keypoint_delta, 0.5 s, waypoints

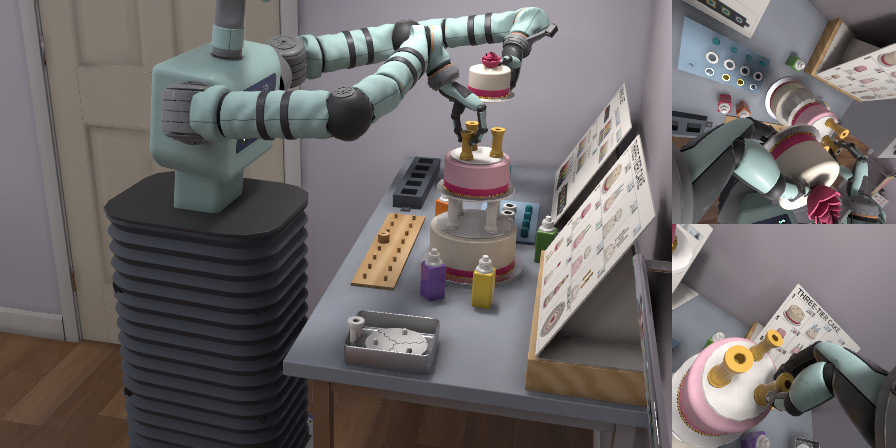R 261 519 1674, 0 100 -1, 82 0 -57, 14, tips 13 25 104, 18 52 105, 3 53 105. L 350 447 1878, -57 -5 -82, 3 -100 5, 54, tips 13 -8 105, 18 -76 107, 3 -75 105. Base. Camera 813, 0 39 92, 100 0 0

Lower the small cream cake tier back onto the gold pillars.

R500502500491499506508499494t500493500i500508500m500508500 L500500500500514499501485500t502473495i500515500m500515497 B500500500
